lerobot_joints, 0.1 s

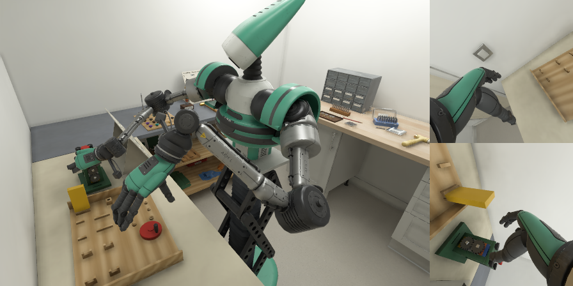R joints 61 46 -78 89 8 -85 33, 567 -359 1040, -1 -80 -61, 100 -1 -1, 76, tips 15 1 124, 24 93 125, 6 92 125, -10 40 66, -22 39 60. L joints 52 45 -27 114 47 -101 36, 494 226 1235, 0 0 -100, -100 0 0, 96, tips 15 12 123, 21 -106 124, 4 -106 125, -13 -107 122, -28 -104 102. Torso joints 417. Base. Camera 601 651 1631, -49 -72 -48, -83 56 2
{"right_j1.pos": 60.5, "right_j2.pos": 45.8, "right_j3.pos": -77.8, "right_j4.pos": 89.0, "right_j5.pos": 8.3, "right_j6.pos": -85.1, "right_j7.pos": 32.9, "right_grip.pos": 79, "right_thumb_x.pos": 15.1, "right_thumb_y.pos": 1.5, "right_thumb_z.pos": 124.4, "right_index_x.pos": 23.6, "right_index_y.pos": 92.8, "right_index_z.pos": 125.4, "right_middle_x.pos": 5.9, "right_middle_y.pos": 91.8, "right_middle_z.pos": 125.2, "right_ring_x.pos": -9.7, "right_ring_y.pos": 40.1, "right_ring_z.pos": 65.7, "right_little_x.pos": -21.6, "right_little_y.pos": 39.3, "right_little_z.pos": 59.8, "left_j1.pos": 51.9, "left_j2.pos": 44.8, "left_j3.pos": -27.3, "left_j4.pos": 113.8, "left_j5.pos": 47.4, "left_j6.pos": -101.4, "left_j7.pos": 36.4, "left_grip.pos": 100, "left_thumb_x.pos": 15.0, "left_thumb_y.pos": 12.0, "left_thumb_z.pos": 123.1, "left_index_x.pos": 21.1, "left_index_y.pos": -105.7, "left_index_z.pos": 124.2, "left_middle_x.pos": 4.0, "left_middle_y.pos": -106.2, "left_middle_z.pos": 125.3, "left_ring_x.pos": -12.6, "left_ring_y.pos": -106.9, "left_ring_z.pos": 121.5, "left_little_x.pos": -28.1, "left_little_y.pos": -104.4, "left_little_z.pos": 102.2, "t1.pos": 417.3, "forward.pos": 0.0, "left.pos": 0.0, "turn_left.pos": 0.0}

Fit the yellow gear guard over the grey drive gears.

{"right_j1.pos": 63.6, "right_j2.pos": 34.9, "right_j3.pos": -79.7, "right_j4.pos": 79.2, "right_j5.pos": 7.9, "right_j6.pos": -87.7, "right_j7.pos": 32.7, "right_grip.pos": 71, "right_thumb_x.pos": 15.1, "right_thumb_y.pos": 5.6, "right_thumb_z.pos": 124.3, "right_index_x.pos": 23.6, "right_index_y.pos": 90.2, "right_index_z.pos": 125.4, "right_middle_x.pos": 5.9, "right_middle_y.pos": 89.8, "right_middle_z.pos": 125.2, "right_ring_x.pos": -9.7, "right_ring_y.pos": 40.1, "right_ring_z.pos": 65.8, "right_little_x.pos": -21.4, "right_little_y.pos": 39.3, "right_little_z.pos": 59.8, "left_j1.pos": 52.0, "left_j2.pos": 44.8, "left_j3.pos": -27.2, "left_j4.pos": 113.9, "left_j5.pos": 47.5, "left_j6.pos": -101.5, "left_j7.pos": 36.5, "left_grip.pos": 100, "left_thumb_x.pos": 15.0, "left_thumb_y.pos": 12.0, "left_thumb_z.pos": 123.1, "left_index_x.pos": 21.1, "left_index_y.pos": -105.7, "left_index_z.pos": 124.2, "left_middle_x.pos": 3.9, "left_middle_y.pos": -106.2, "left_middle_z.pos": 125.3, "left_ring_x.pos": -12.6, "left_ring_y.pos": -106.9, "left_ring_z.pos": 121.5, "left_little_x.pos": -28.2, "left_little_y.pos": -104.4, "left_little_z.pos": 102.2, "t1.pos": 416.7, "forward.pos": 0.1, "left.pos": 0.1, "turn_left.pos": 0.0}
